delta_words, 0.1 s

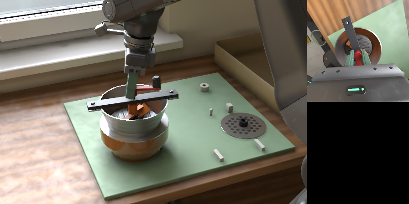R -60 606 1022, -16 99 -2, -3 1 100, 23. Camera 1571, 0 53 85, 100 1 0

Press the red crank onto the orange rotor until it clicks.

R near 1 tipaway 0 open 15
